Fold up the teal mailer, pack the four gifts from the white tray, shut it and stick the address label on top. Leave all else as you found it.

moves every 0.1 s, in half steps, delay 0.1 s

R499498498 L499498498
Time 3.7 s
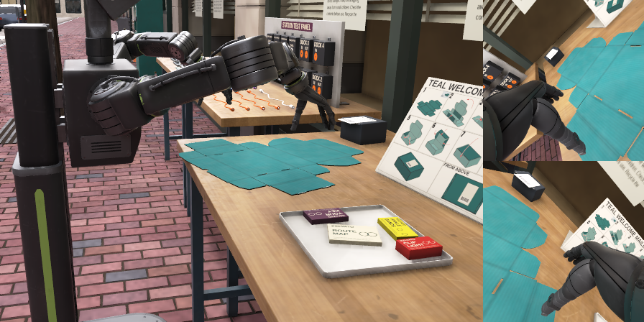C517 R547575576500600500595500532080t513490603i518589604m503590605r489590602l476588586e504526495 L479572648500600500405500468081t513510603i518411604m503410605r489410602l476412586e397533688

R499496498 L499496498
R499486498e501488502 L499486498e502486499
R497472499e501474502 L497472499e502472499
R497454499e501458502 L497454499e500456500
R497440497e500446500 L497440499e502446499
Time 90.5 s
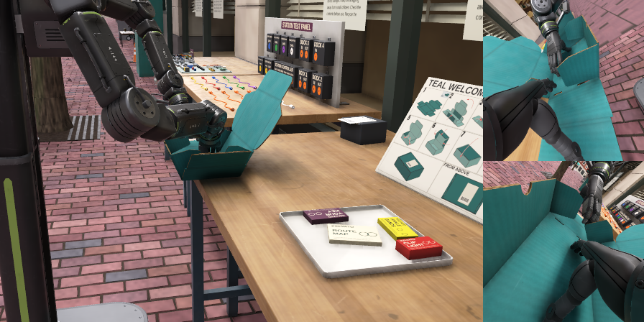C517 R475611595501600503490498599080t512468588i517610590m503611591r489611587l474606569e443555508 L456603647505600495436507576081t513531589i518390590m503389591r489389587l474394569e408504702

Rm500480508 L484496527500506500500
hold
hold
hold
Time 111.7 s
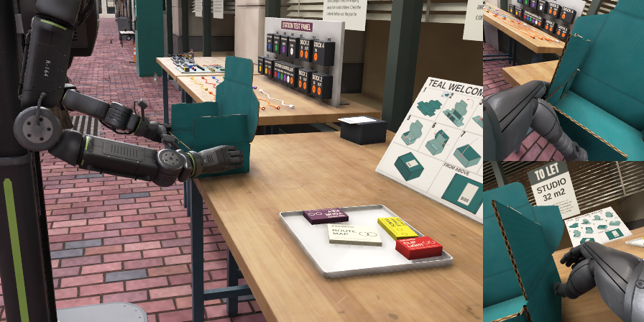C517 R490595568529535589591461486044t507516604i518572606m504574605r490575602l477576591e393563510 L456599616578550462461491408081t513519599i517400598m504403600r489401597l476404580e348559645

R483496506490514474500t511475497i500501500m500500499r500499500l500499500e461502564
R484498507490514474500t508492500i500499500m500498500r500497500l500498500 Li502514505
R484500507491514476500t506499501i500499500m500499500 Li502516506
R484500509491514476500t505511501i500493500m500496500r500497500l500497500e476498557 Li502517506m501504501
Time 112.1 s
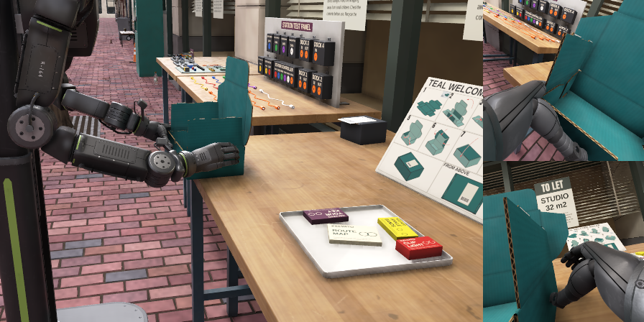C517 R488594568540536584583447483054t507507604i518573606m504573605r490573602l477574591e387564519 L455599617578550462461491408081t513519598i517398597m503399599r489401597l476404580e348558645

R484500509491514476500t507523497i500486499m500492499e481498546 Li502517506
R485500507492512473500t508523495i499484498m500490498r500496500l500496500e486498537 Li502517506
R485500505492512473500t508489501i500501500m500499500e489498529
R486500504491512476500t506476504e493498523 Lm500499500
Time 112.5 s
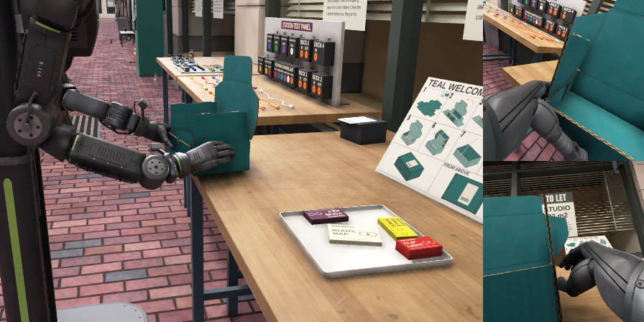C517 R487594569550534580574435481014t509534600i517558604m504564604r490569602l477570591e384563526 L456599616578550462461491408081t513519598i518405600m504403600r489401597l476404580e348559645

Rt507469504 Li501511504
Rt511474502 Li501512505
Rt514479501
Rt516480501 Li502515506
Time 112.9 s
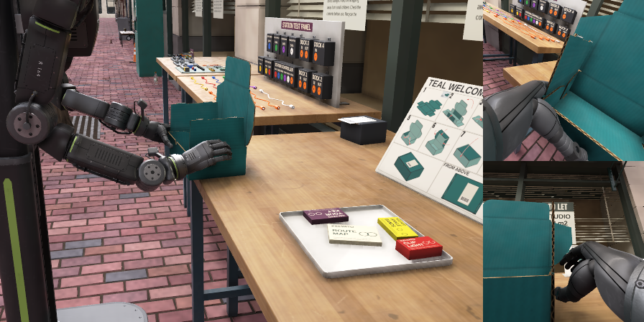C517 R486593569557532576567428480039t505515603i518567606m504567605r490568602l477569591e383563528 L455599616578550462461491408081t513519599i517400598m504401600r489401597l476404580e348558645

Rt517480500
Rt518481500 Li502517507m499502501
Rt518481499 Li502518507
Rt519481499 Li503520508m500503501
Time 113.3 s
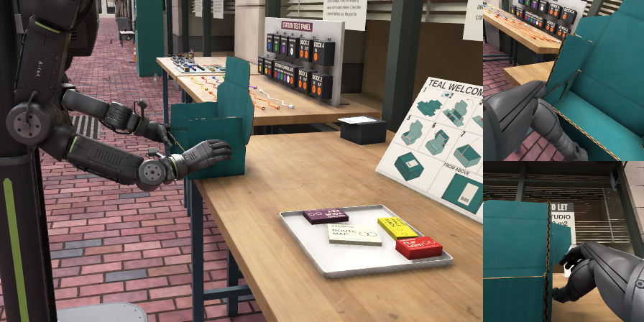C517 R486593568557532576567428481042t508512604i518567606m504568605r490568602l477569591e383563528 L455599617578550462461491408081t513519598i517398597m503399600r489401597l476404580e348558645

Rt519481498 Lm500504501
Rt519482498 Li503522508m500505501
Rt519482498
R497502508503500501500 Li503523508m500505502
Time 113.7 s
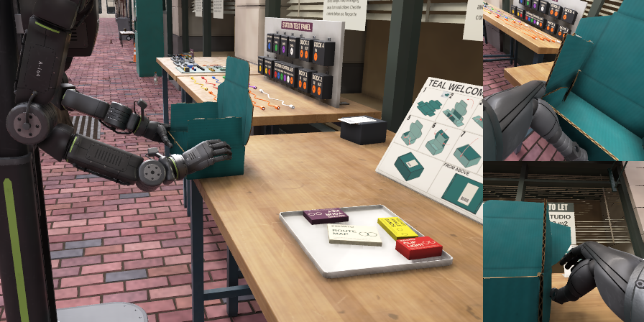C517 R486593568557532576567428481044t511511604i518567606m504568605r490568602l477569591e383563528 L455599617578550463462491408081t513519598i517398597m503400600r489401597l476404580e348558645

Rt518484498 Li503524508m500506502
Rt517485498 Li503525508
Rt517486498 Lt502500500i503525508
Rt516486498 Li503526507m500506501
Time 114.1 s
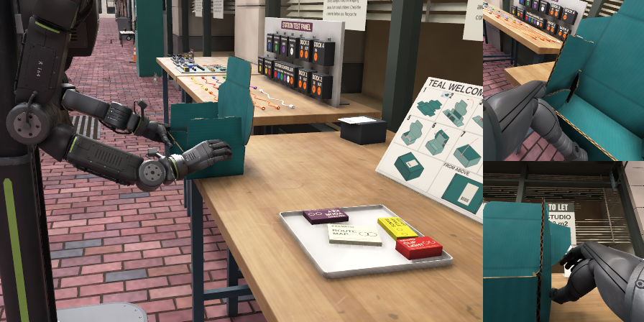C517 R486593568557532576566428481044t511510604i518567606m504568605r490568602l477569591e383563528 L455599617578550463462491408081t512519598i517399598m503400600r489401597l476404580e348558645

Rt516487498 Li503526507m500507501
Rt516488498 Li503527507m500506502
Rt515489498 Lt502499501
Rt513489499
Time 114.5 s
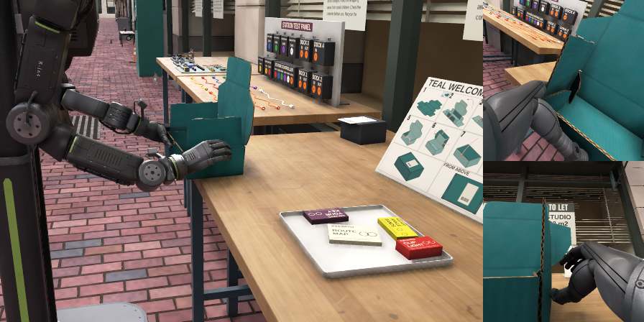C517 R486593568557532576566428481044t510510604i518567606m504568605r490568602l477569591e383563528 L455599617578550463462492408081t513520598i517401598m503402600r489401597l476404580e348558645

Rt511490499 Lt501498501i503526507m501505502
Rt513490499 Lt500497501i503526507
Rt509491499
Rt509491500 Li502526507
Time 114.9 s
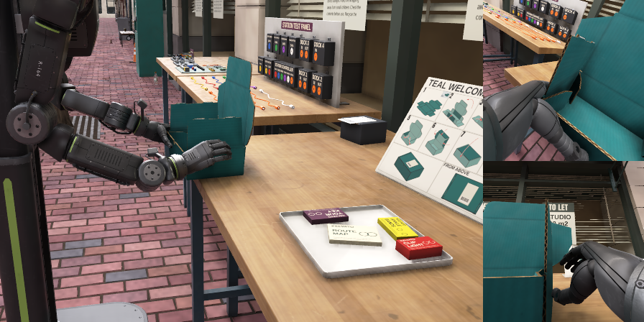C517 R486593568557532576566428481043t508512603i518567606m504568605r490568602l477569591e383563528 L455599617578550463462491408081t513520598i518402599m504403601r489401597l476404580e348558645

Rt512491500 Lm500503501
Rt512490500 Lm500502500
Rt511491501 Li502524506m499501500
R499500507498494495500t510491501 Lt501498501
R498498510490484487500t510491501e520506471 Li502523506m499500500
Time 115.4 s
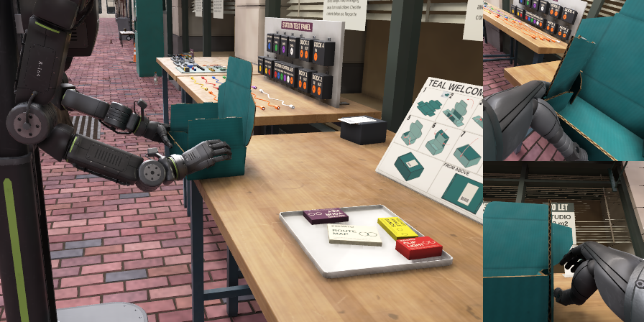C517 R486593568557532576567428481041t506513602i518567606m504568605r490568602l477569591e383563528 L455599617578550463462491408081t513519598i518404600m504404601r489401597l476404580e348558645

R499498512482476480500t510491501e532508455 Lm500499500
R497496512478470475500 Lm500497499
R497498512474468472500t511492501 Li501521505
R495496513474466472500t511493501
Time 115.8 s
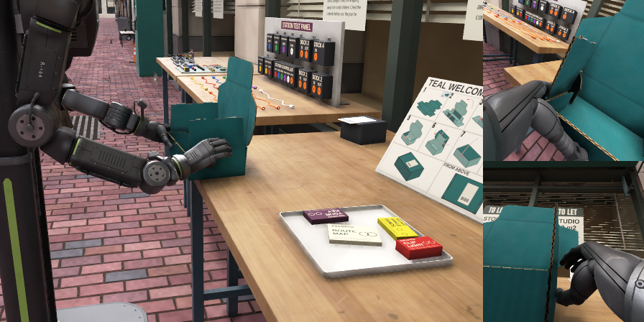C517 R485593569552534579561421493041t504514601i518567606m504568605r490568602l477569591e386564522 L455599617578550462461491408081t513519599i518405600m503404601r489401597l476404580e348559645

R496498515475464474500t510494501 Li501520505
R494498516477462478500t510495502
R494498516478458481500t508498503 Lt500499501i501520505
R494500516480456485500t507504503i502496500m500499500 Li501519505
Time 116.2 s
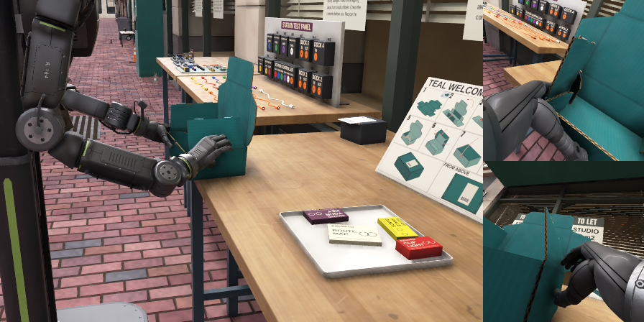C517 R485592571542538582548414515043t506512601i516568605m504568605r490568602l477569591e393564515 L455599617578550462461491408081t513519599i518404600m503402600r489401597l476404580e348558645

R494500516481456487500t507508502i502493500m500497500
R494502516481456487500t507510501i502491500e570490451 Lt501499500i502519505
R494502516479456488500i502491499e572488456
R494502516479456488500t508505500i502493499r500493500l500493500e573486462 Li502519505
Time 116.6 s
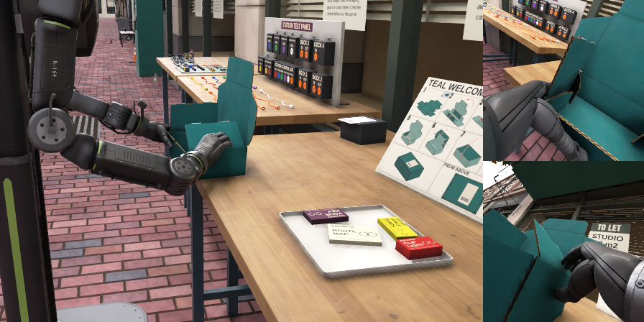C517 R484592572527544585536413534041t505514603i516569606m504565605r490568602l477569591e402564507 L455599617578550462461491408081t512519599i517403600m503402600r489401597l476404580e348558645

R494502516479454488500t508504500e572486470
R494502516480456489500t508502501i501497500e572486476 Lt501500500
R494504516480456489500t508502501i500499500 Li502519506
R492504517480456489500t508501501m500499500
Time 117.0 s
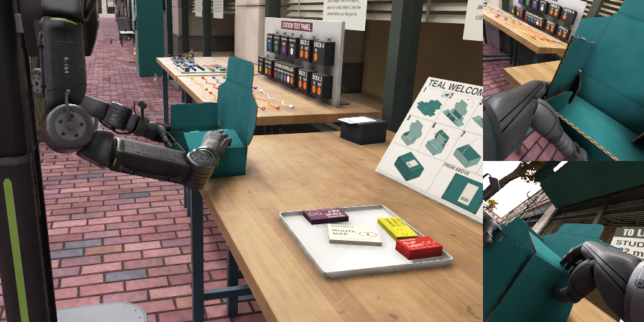C517 R483592573510553584520416550040t505513603i517565605m503566605r490562602l477563591e413561501 L455599617578550463461491408081t512518599i517403599m503402600r489401597l476404580e348558645

R491506515480456489500t508501501e575480486
R491506515480456489500t508501501 Lt501501500
R491508513481456491500i501500500m500500501
R491508513479456492500t508502501e571478501
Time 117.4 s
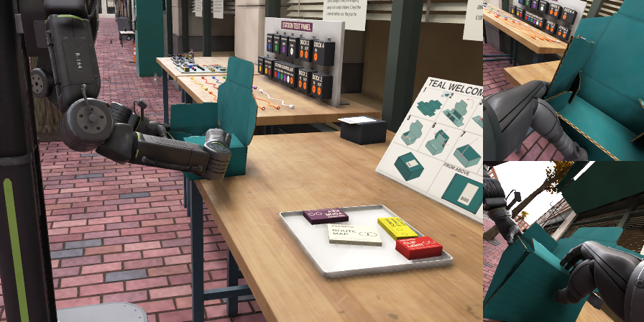C517 R482592574495562579502421562043t505510604i517565605m503566605r490562602l477562591e424558497 L455599617578550463461491408081t513519599i518403599m503402600r489401597l476404580e348558645

R491508513476460491500e569474497
R489508514474466490500t507502501m500499499e563472493
R489508514469474490500r500499500
R488510517465482490500 Lt500499500
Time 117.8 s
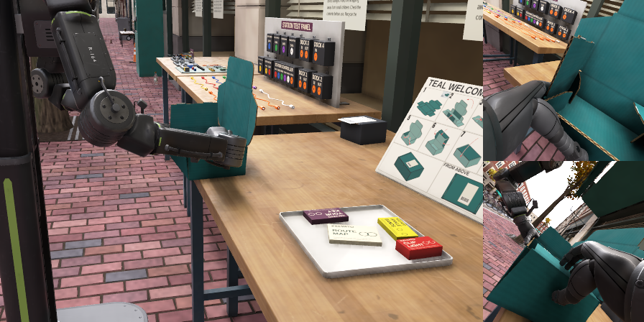C517 R481592575483572568483430570045t506508604i518565605m503566606r490562602l477562591e435554496 L455599617578550463461491408081t513520599i517403599m503402600r489401597l476404580e348558645

R488510517462490489500 Li503518506
R488514517459494488500t505510500i499499500r500499500
R488518517457496487500t506514500i500496500m500497501r500499500
R490522516455496488500
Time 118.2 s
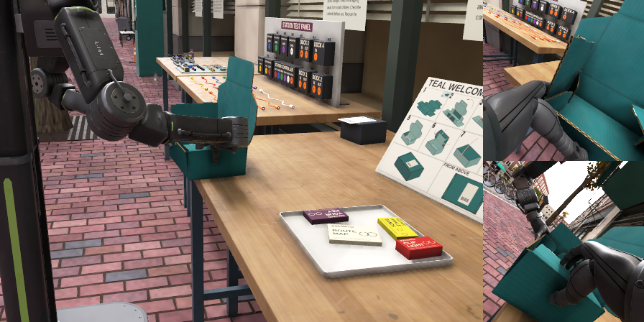C517 R480592576484584552473446580049t508505604i518566605m503567604r489564602l477562591e440550494 L455599617578550463461491408081t513519599i518402599m503402600r489401597l476404580e348558645

R490528516456496489500
R490534516456498489500i500496500
R490540516456498491500 Li502520506
R490546516455498492500
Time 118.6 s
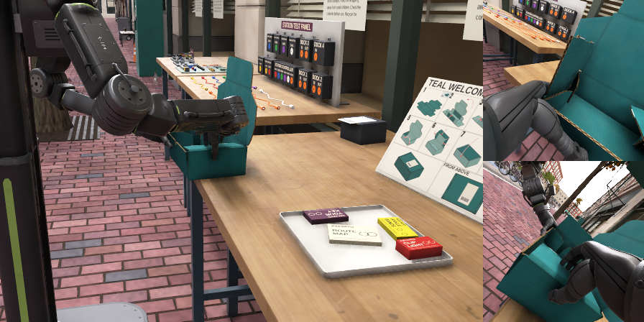C517 R480591577489593534469464588046t511507604i518566604m503565602r489563602l477562591e444546492 L455599616578550462461491408081t513519599i518402599m503402600r489401597l476404580e348558645

R503502503500500500500 L503502503500500500500
hold
hold
hold
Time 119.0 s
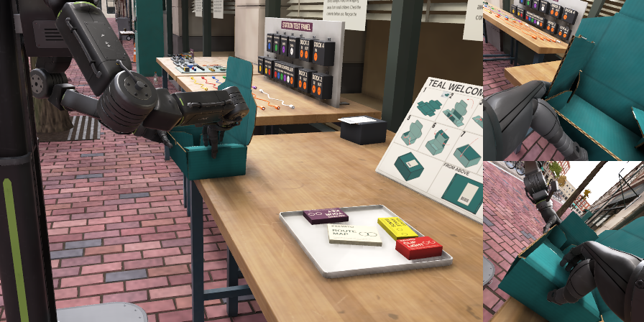C517 R480591577490595529468470590045t512506605i518564604m503563602r489563602l477562591e445546492 L455599617578550463462491408081t513519599i519405600m503402600r489401597l476404580e348559645

Li501516504
L502500495i501515504
R501506502503502501500t500513499i500498500r500499500
R502504499517502508500t500510499i500500501m500502501r500501500l500503500 Li501513504
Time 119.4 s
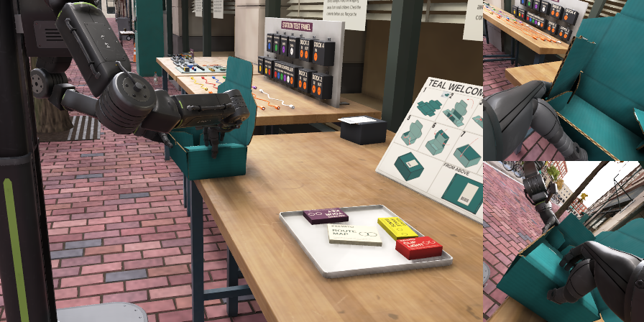C517 R481591577490595531468468589044t513507605i518564605m503564604r489563602l477562591e445546491 L455599617579550464463491408081t513519598i519406601m503402600r489401597l476404580e348558645

R503504497530502513500t500506500i500503501m500503502r500504500l500505500
R502504495541502519500t500504500i500504500m500504501r500506500l501505500 Lt500501500i501512503
R503504492548504518500i500504499r500505500l501504500 Li501511503
R503504492550504519500t500505500i500503500m500502500l500503500
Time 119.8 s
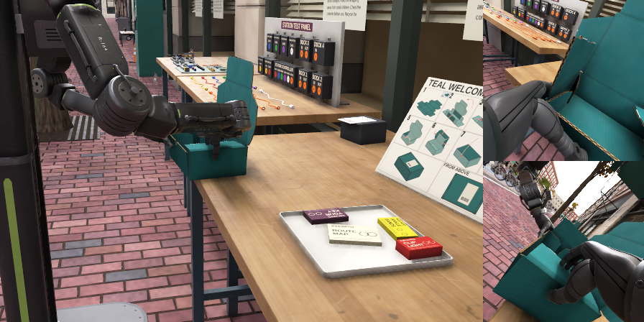C517 R481591577485588544472453584048t513506604i518567605m503567605r489567602l477567591e443547492 L455599617578550463463491408081t512520598i518406601m503402600r489401597l476404580e348558645

R503504492549508517500t500504500i500501500e476526524 Lt500499500i501510503
R502506495542520516500t500508500i500496500m500497500r500495500l500496500 Li500509503
R503506497535530515500t501510500i500494499r500494500l500494500 Li500508503
R501508497528540514500
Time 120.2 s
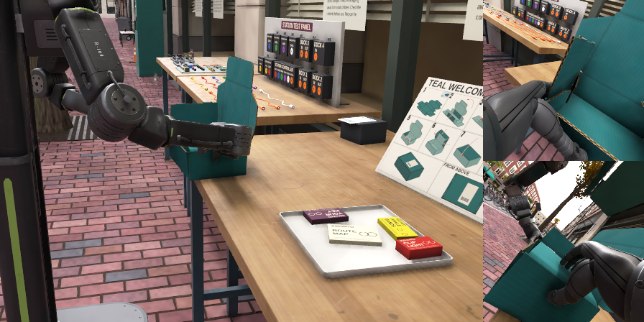C517 R482590576481573565481432571049t512505604i518567605m503568605r489566602l477567592e439551495 L455599617578550463462491408081t512519598i518405600m503402600r489401597l476404580e348558645

R500508500525544513500t501510500i500498500 Lt501500500i501508503
R500508500523544512500
R501508502523546512500t503508500
R502508499523546512500t504506500
